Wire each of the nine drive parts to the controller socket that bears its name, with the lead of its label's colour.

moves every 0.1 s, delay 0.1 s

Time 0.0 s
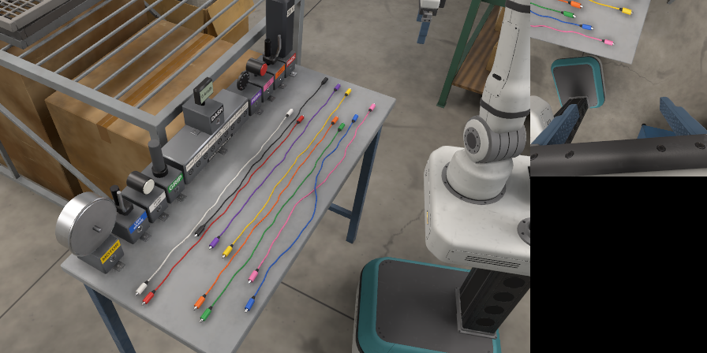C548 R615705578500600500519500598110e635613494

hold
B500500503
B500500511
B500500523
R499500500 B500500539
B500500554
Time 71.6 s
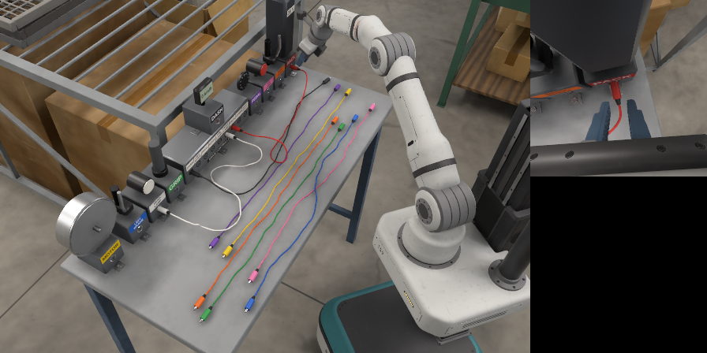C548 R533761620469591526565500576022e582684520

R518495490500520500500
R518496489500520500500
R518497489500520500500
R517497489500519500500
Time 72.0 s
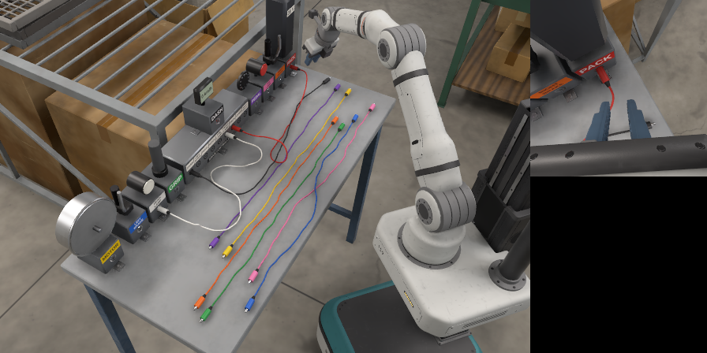C548 R541758616477591534583500555022e584674513

R518499489500519500500
R517500489500520500500
R517501488500520500500
R516501488500520500500
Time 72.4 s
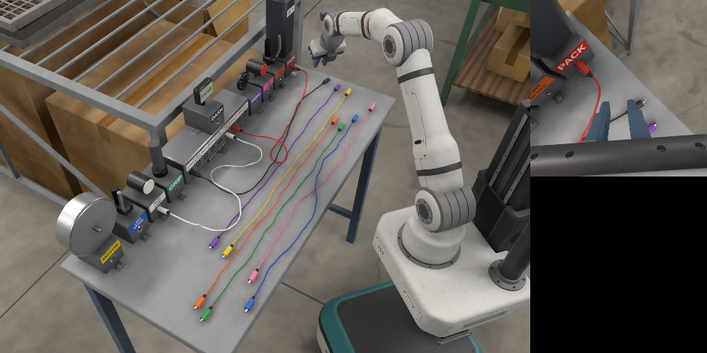C548 R548758611487591539595500530022e585668508

R517503487500520500500
R516505487500520500500
R516506487500520500500
R515507488500520500500
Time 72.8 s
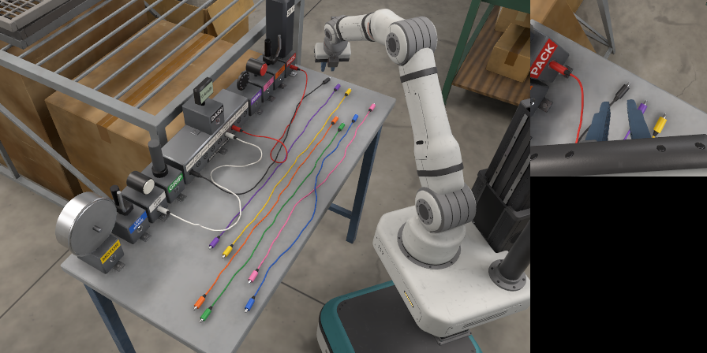C548 R555759606499591541600500503022e585665504

R514509489500520500500
R513511492500519500500
R512514496500519500500
R509515500500516500500
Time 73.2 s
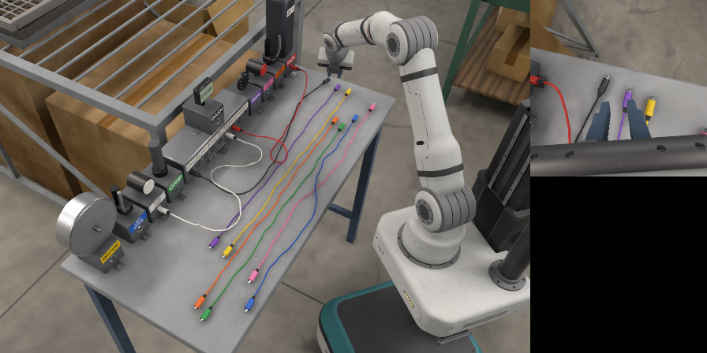C548 R561763602510591541597500475022e585664503

R505514503500512499500
R503509503500507499500
R501505501500503500500
hold
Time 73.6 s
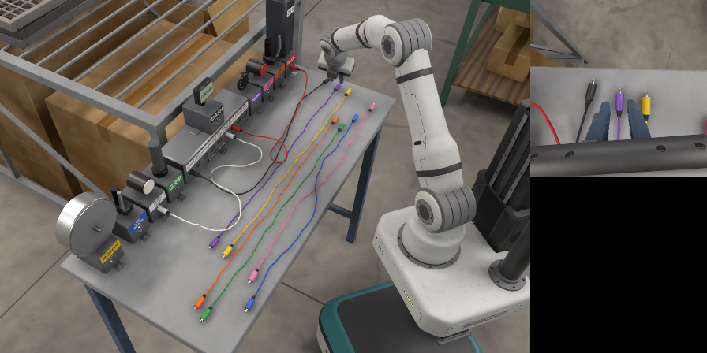C548 R564768602518591538591500458022e583668506

hold
hold
R501504502500503500500
R502508502500505500500
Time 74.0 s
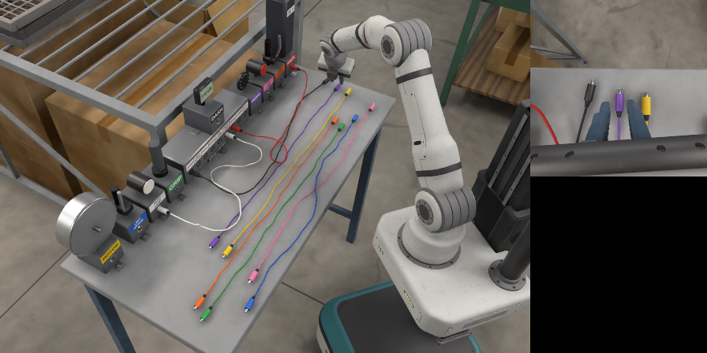C548 R564768602518591538590500457022e583668507

R502512502500506500500
R501512502500506500500
R501512501500505500500
R500511501
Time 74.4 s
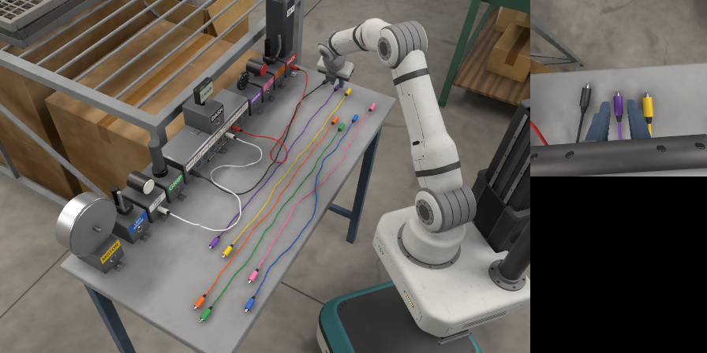C548 R564773603521591536586500450022e582670509

R500510500
R500508500
R500505500
hold
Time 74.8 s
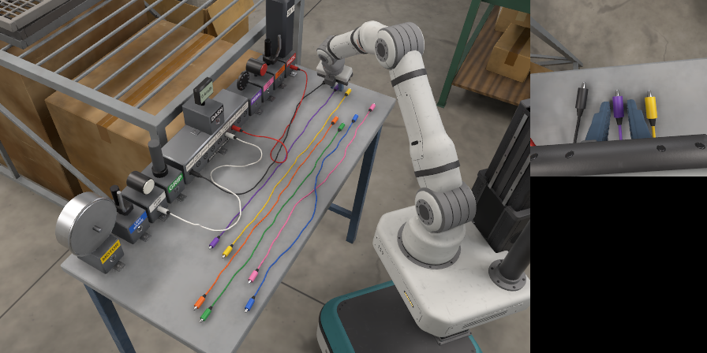C548 R564777603522591536586500449022e581673511

hold
R500500500500500500478
hold
hold
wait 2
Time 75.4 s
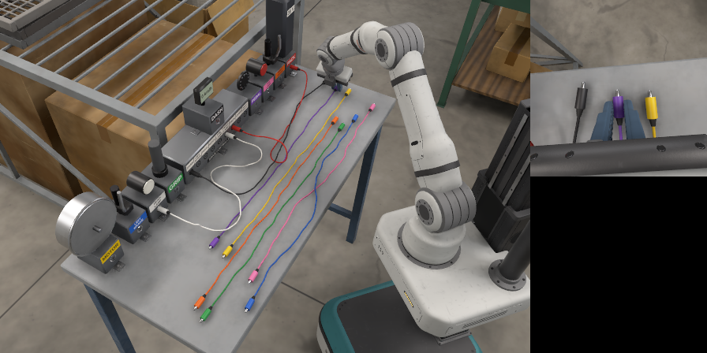C548 R564777603522591536586500449013e581673511

hold
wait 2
R500490500500498500500
R500480500500495500500
R497467499500491500500
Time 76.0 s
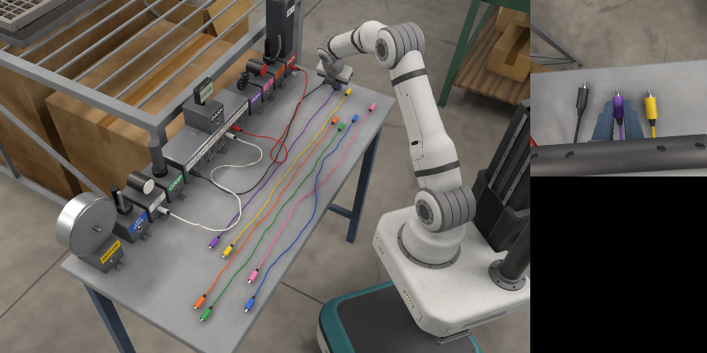C548 R564775603521591537587500450012e581672511

R493461498500487500500
R485461497500483500500
R479468496500482500500
R473476495500481500500
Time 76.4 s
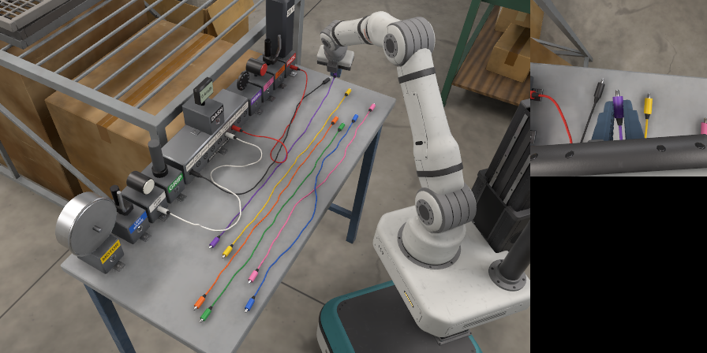C548 R560760602513591540595500468012e584665504

R470481493500481500500
R469486490500481500500
R471492488500481500500
R472496486500481500500
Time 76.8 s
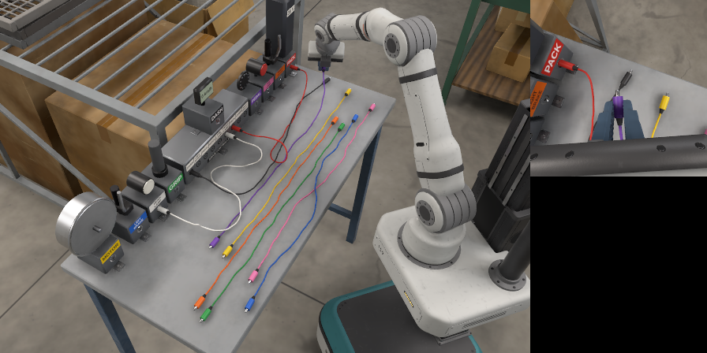C548 R549753599503591542600500495012e583662499

R472498483500481500500
R473501481500482500500
R473505480500481500500
R474506480500481500500
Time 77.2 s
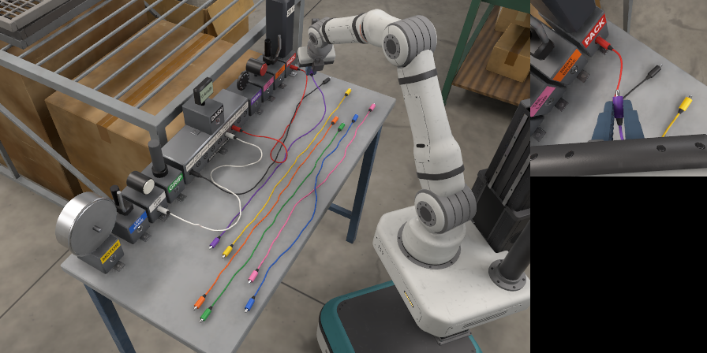C548 R537753592492591541598499521012e581659495

R475507478500481500500
R475509477500481500500
R476510476500481501500
R476511476499481501500
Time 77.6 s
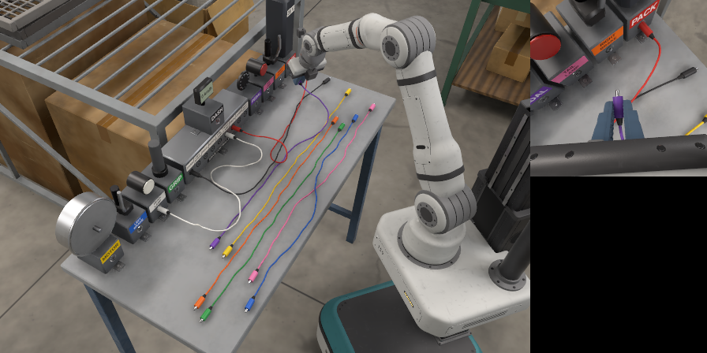C548 R527756583481591538589499546012e580658492

R476510476499482500500
R476511475500481500500
R475511475500481500500
R476513478500482500500
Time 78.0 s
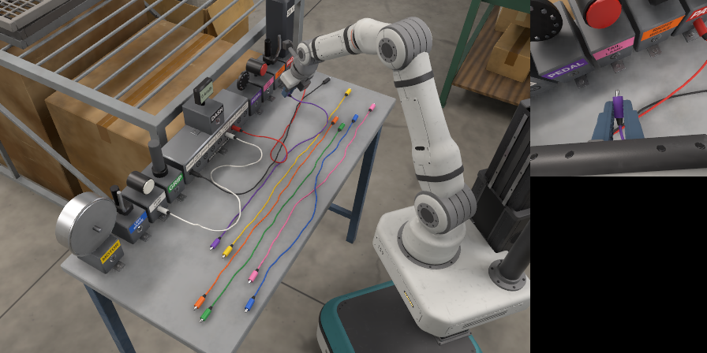C548 R517761573471591531573500568012e577658490

R475514482500483500500
R476516489500485500500
R478516496500488500500
R482515502500492500500
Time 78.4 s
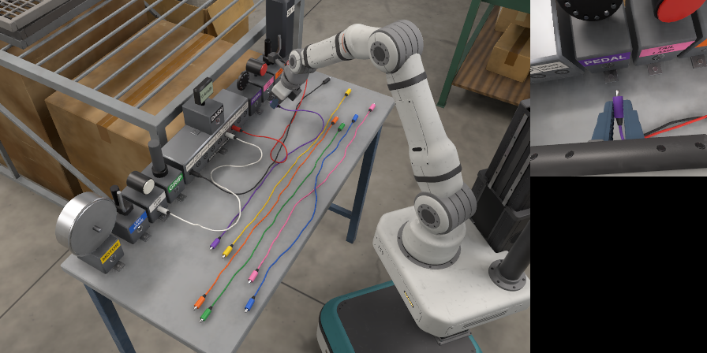C548 R507767567465591524556500583012e573660491

R486513505500495500500
R493507504500497500500
hold
hold
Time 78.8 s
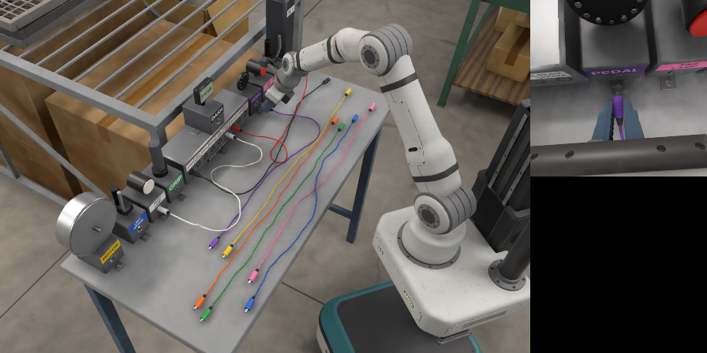C548 R502771568464591521550500587012e569665495

hold
R496500503
R491500506
R490500507
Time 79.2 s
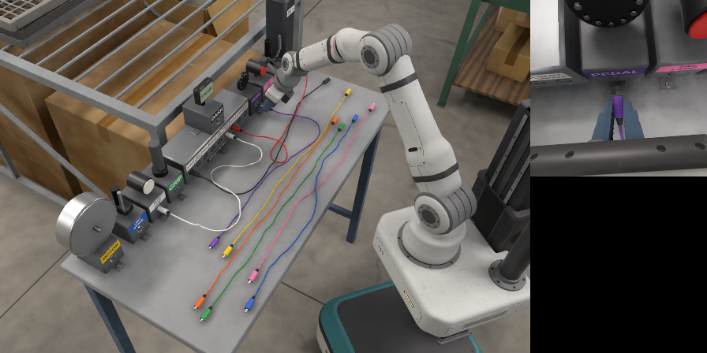C548 R502771569464591521550500587012e569665495

R491500506
R493500504
R494500503
R494499503
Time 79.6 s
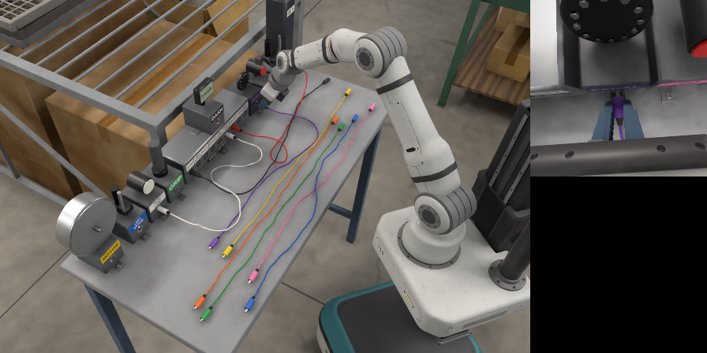C548 R498771571464591521550500587012e567668497

R493499504500500501500
R492500505
R491500505
R489500506
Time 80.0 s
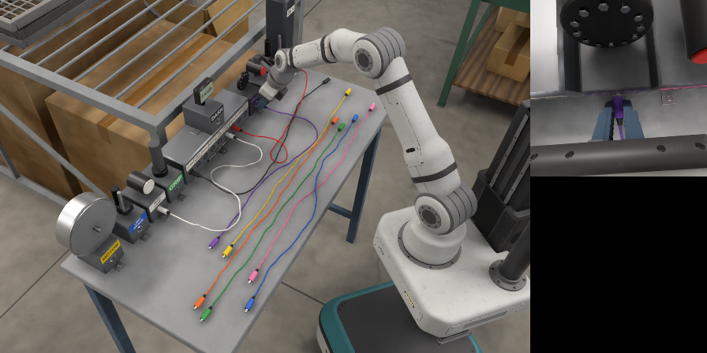C548 R497771572464591520550500587012e566669498

R490500506
R493500504
R496500502
R498501501
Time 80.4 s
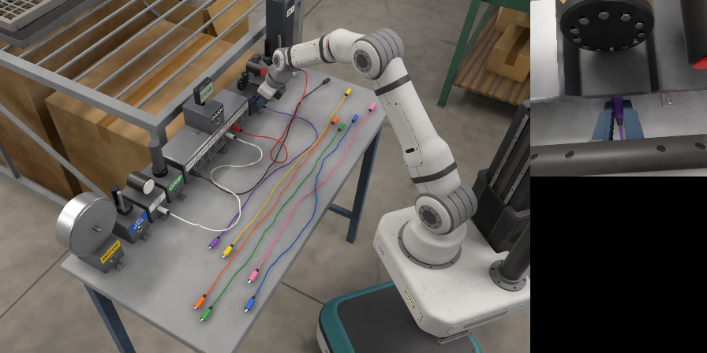C548 R497771572465592520550500586012e565670498

R500501500
hold
R501500500
hold
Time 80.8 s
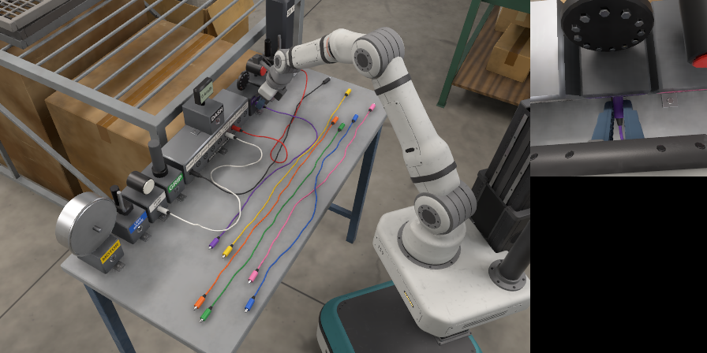C548 R497771572463591521550500587012e566669498

hold
R501500500500500500510
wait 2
R500500500
R502496498500501500500
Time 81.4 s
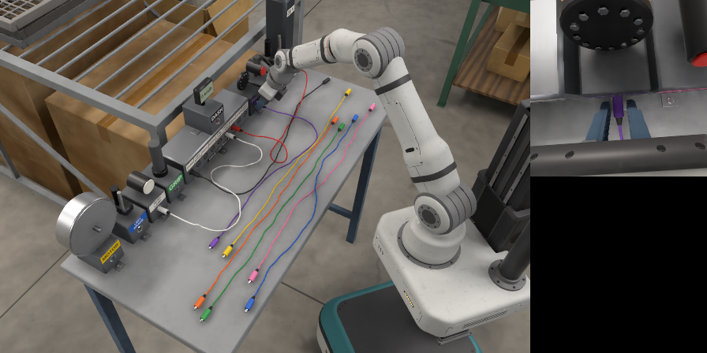C548 R497771572463591521550500587022e566669498

R506487496500502500500
R514478496500506500500
R524473498500511500500
R532477502500516500500
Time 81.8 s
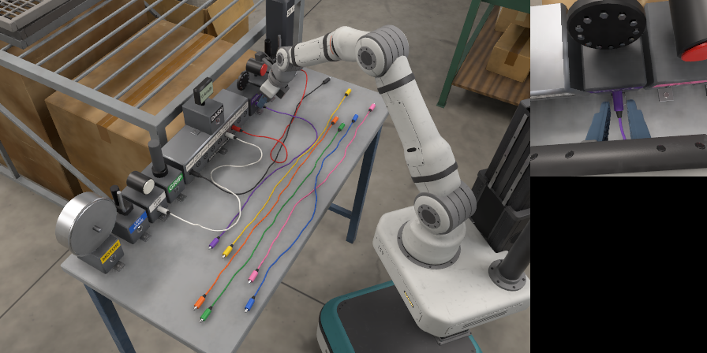C548 R499767571464591522553500585022e568665495

R536484507500519500500
R537492511500520500500
R537496512500520500500
R538496512500520500500
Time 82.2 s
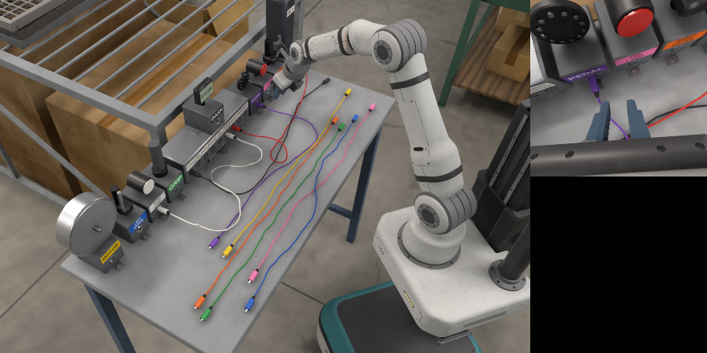C548 R513760573471591531573500569022e575659491

R537496512500520500500
R537497512500520499500
R536498512500520499500
R537499512500520500500
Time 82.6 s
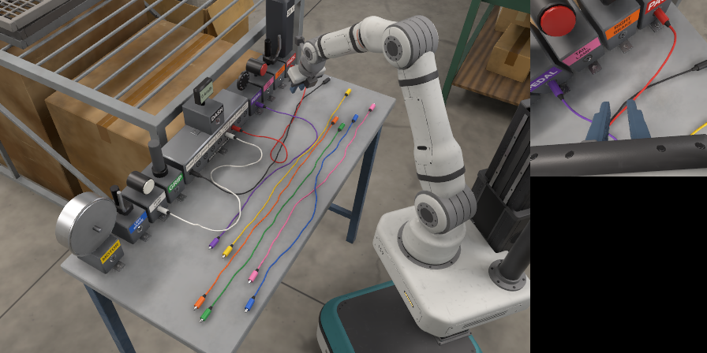C548 R528758578480591538589500546022e580656489

R537500512500520500500
R537501513500520500500
R536503513499520500500
R537504513500520500500
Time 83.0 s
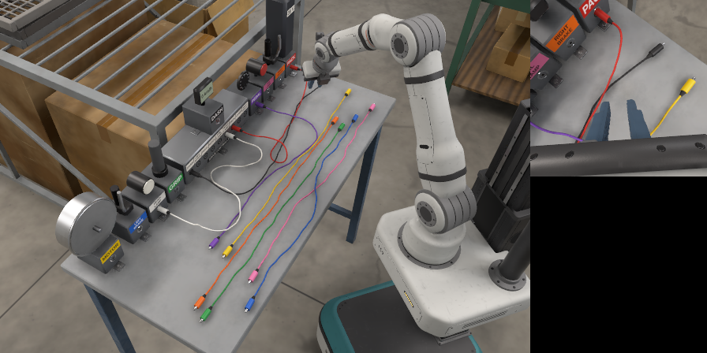C548 R543758583492591542598500519022e584655490

R537505512500520500500
R537505512500520500500
R536505513500520500500
R534508514500520499500
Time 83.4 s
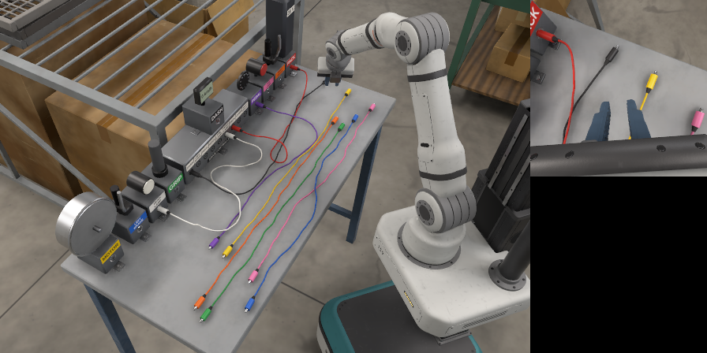C548 R558760588503591542600501491022e587656493

R531513513500519499500
R523517512500516500500
R514517511500512500500
R507513507500507500500
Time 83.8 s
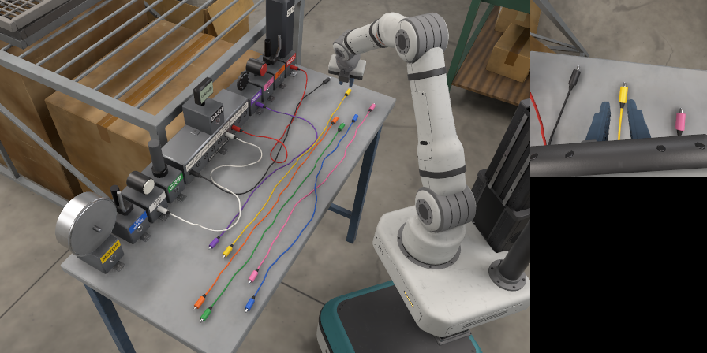C548 R571765594514591539594500466022e589660499

R502508503
hold
hold
hold
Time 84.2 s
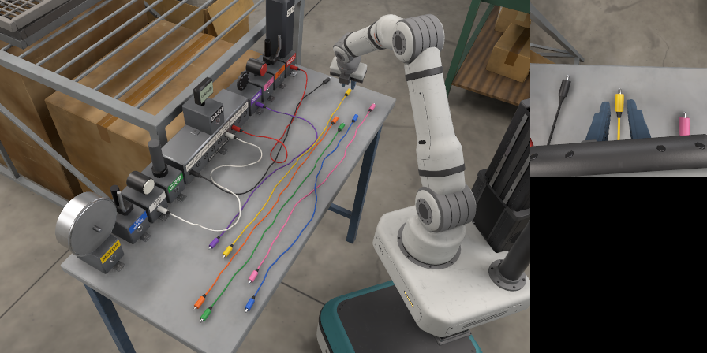C548 R573769596517591538592500460022e588662502

hold
R501503501500503500500
R502508502500506500500
R502512502500507500500
R501512501500506500500
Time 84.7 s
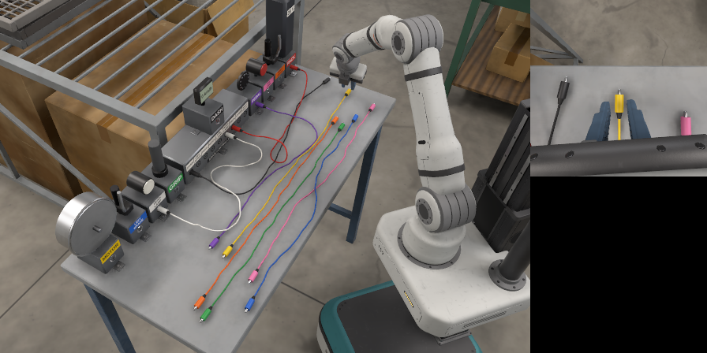C548 R573770596518591538590500456022e588663503

R501511501500505500500
R500511501
R500510500
R500508500
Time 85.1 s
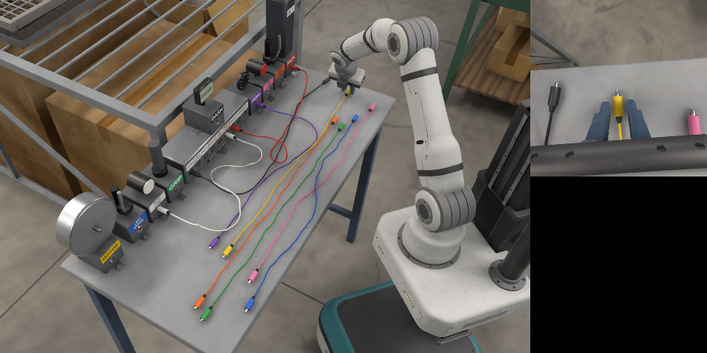C548 R573775597521591536587500450022e586666506

R500505500
hold
hold
R500500499500501500478
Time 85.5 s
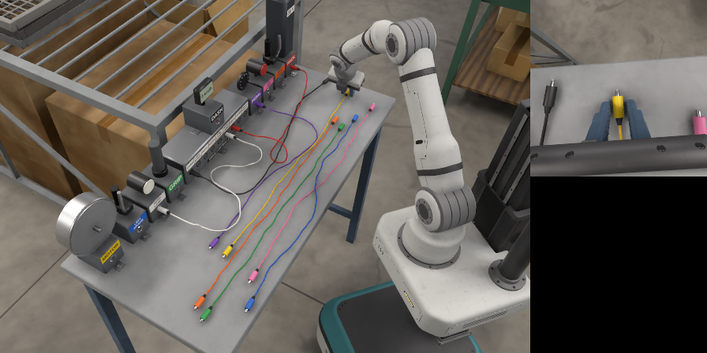C548 R573777597521591536587500450022e586667507

hold
R500500500
hold
hold
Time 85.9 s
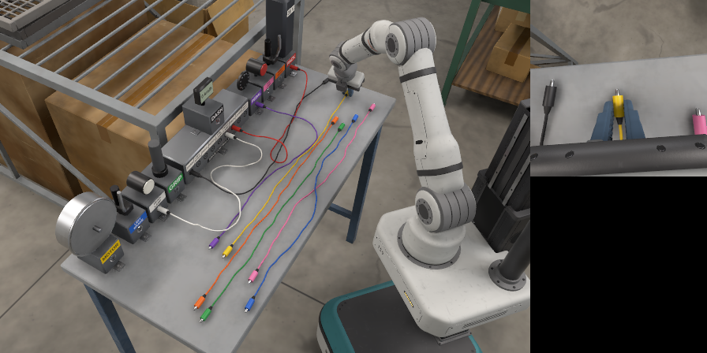C548 R573777596521591536586500449013e586667507

hold
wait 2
R500491500500498500500
R499480500500496500500
R496466498500494500500
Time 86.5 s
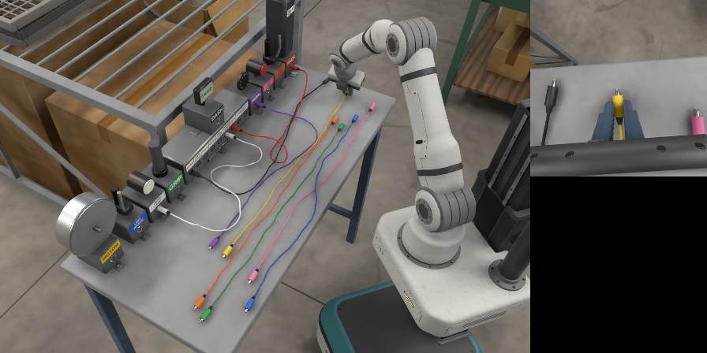C548 R573775597520591537587500451012e586667506

R489458496500491500500
R475460491500487500500
R461468485500484500500
R452477481500482499500
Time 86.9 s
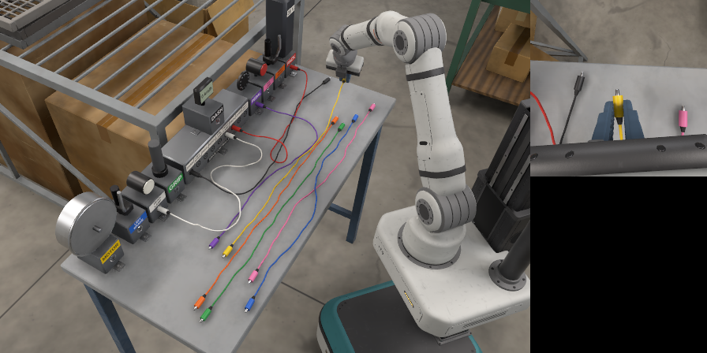C548 R567760594515591539593500464012e588660499

R448482479500482500500
R449487475500482500500
R450491471500481500500
R452494467500481500500
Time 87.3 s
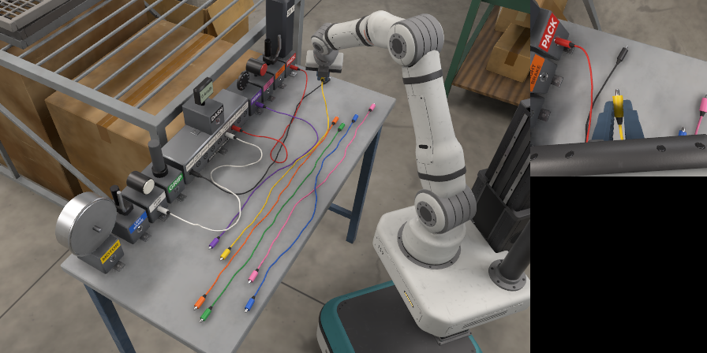C548 R546753585505591542599499489012e583656491

R453497465499481501500
R456501462499481501500
R457502460500481500500
R459504457500482500500
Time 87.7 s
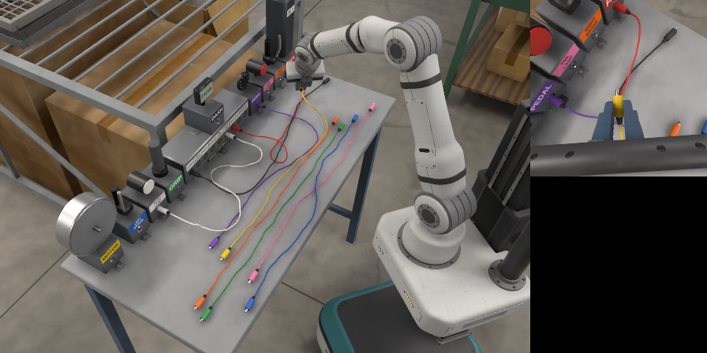C548 R527752570493591541599500516012e580653483

R460506456500482500500
R462508456499482500500
R463508455499482500500
R463508455499482501500
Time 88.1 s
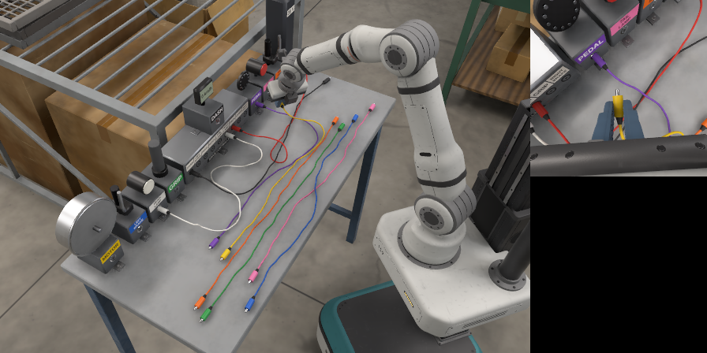C548 R511755552484591539591499540012e576651476

R463508455500482501500
R463508455500482501500
R463508454500482500500
R463508454499482500500
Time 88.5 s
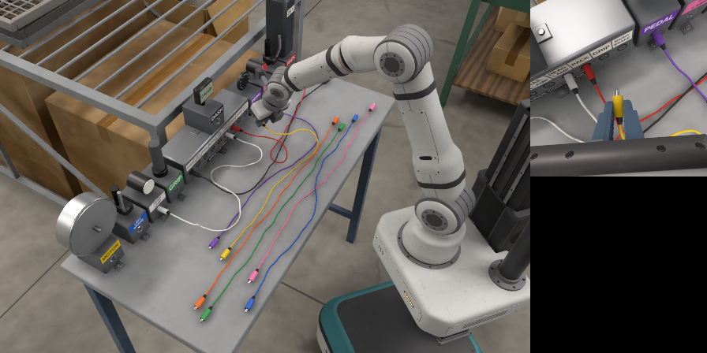C548 R496758534474591533578500562012e572651470

R463508455500482500500
R464509459500483500500
R466511464500484500500
R470513477499487501500
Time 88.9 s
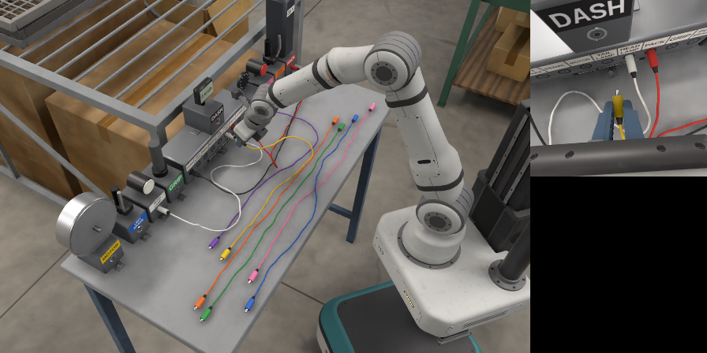C548 R482762516467591526561499579012e566652466

R475515490499491501500
R481515501500495500500
R486513505500497500500
R492507505
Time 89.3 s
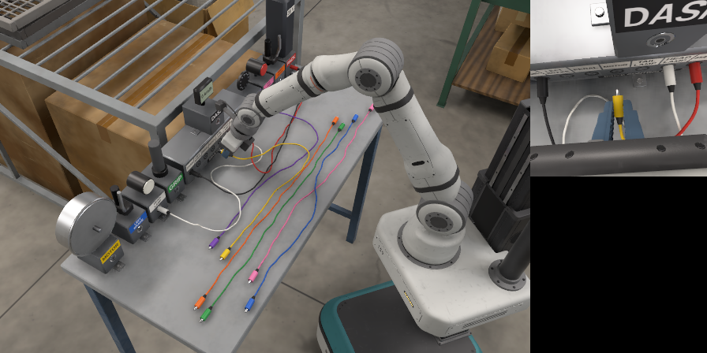C548 R472768512464591522551500586012e559657467

R497502503
hold
hold
R496501503
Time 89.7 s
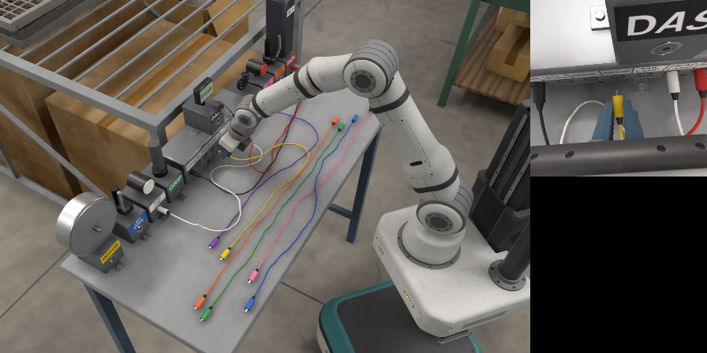C548 R471769513464591521550500586012e556658468

R493501506
R491501507
R493500505
R494500504
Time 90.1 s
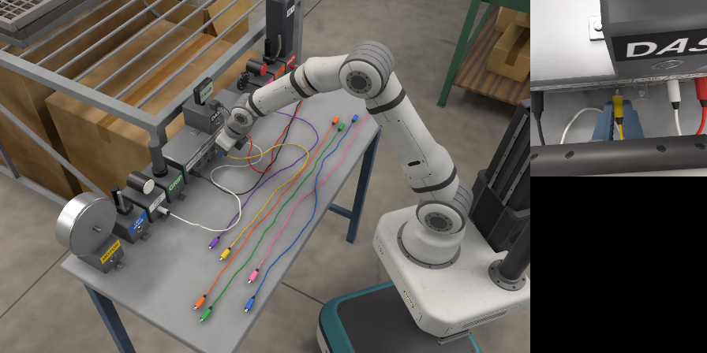C548 R468769515464591521551500586012e555660469

R494500504
R495500504
R493499504
R491500505501499501500
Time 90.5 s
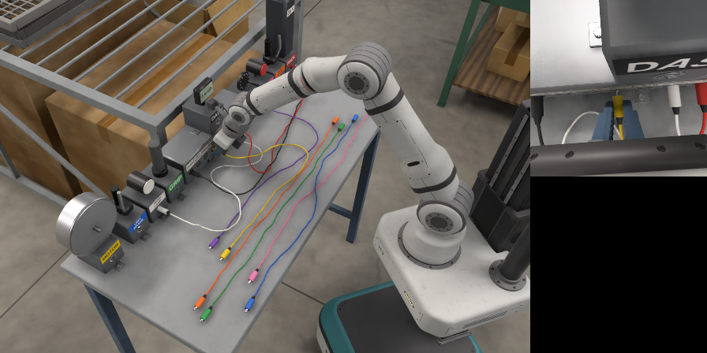C548 R467769516464591520550500586012e553661470

R491500505
R491500505
R491500505
R494501503
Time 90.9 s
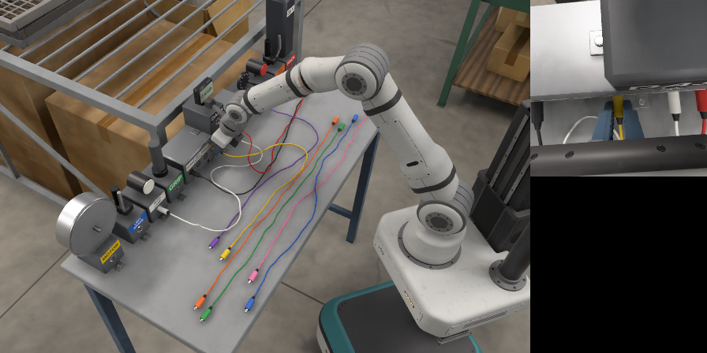C548 R465769517465591520550500587012e552662471

R496501502
R499501500
R501501499
hold
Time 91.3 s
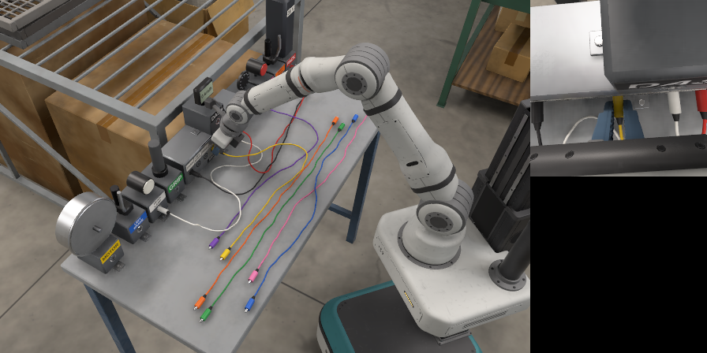C548 R465769517464591521550500587012e553662470

hold
R501501499500500500510
hold
hold
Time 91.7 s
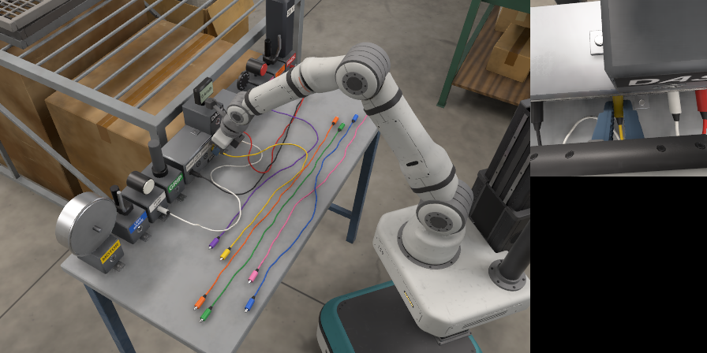C548 R465769517463590522550500587012e553662470

hold
R501498499
R504491498500499500500
R508483494500496500500
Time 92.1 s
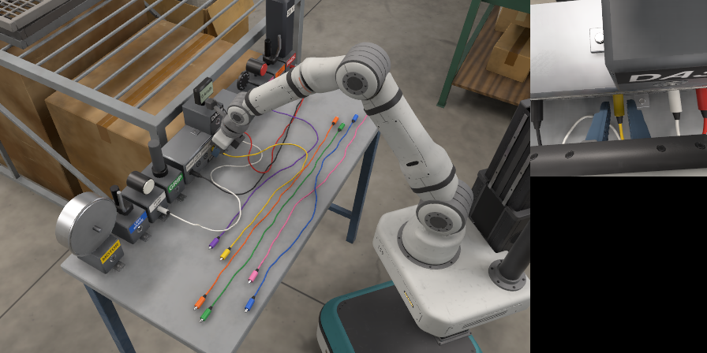C548 R466769517463591521550500587022e553662470

R511476486500491500500
R512475477500486499500
R508481470500482499500
R504490466500481500500
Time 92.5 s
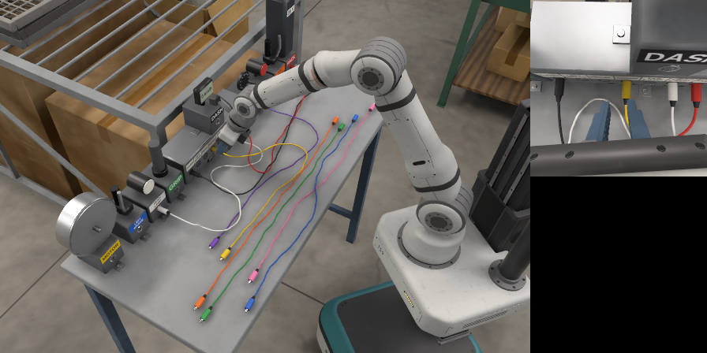C548 R470760510461591516537499593022e560656467

R501496465499480500500
R501497465499480500500
R501498466500480499500
R501498465500480500500
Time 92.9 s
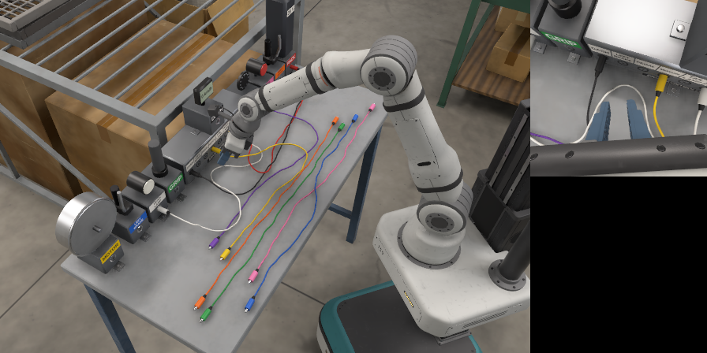C548 R471758496458591504510500600022e564652462

R501499465500480500500
R501500465500480500500
R500500466500480500500
R500500465500480500500
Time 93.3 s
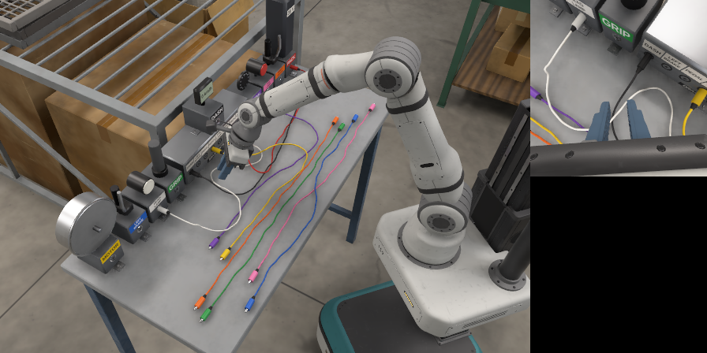C548 R471758482458591493481500598022e565651459

R500501465500481500500
R500502465499481499500
R500503466499480499500
R499504466500480500500
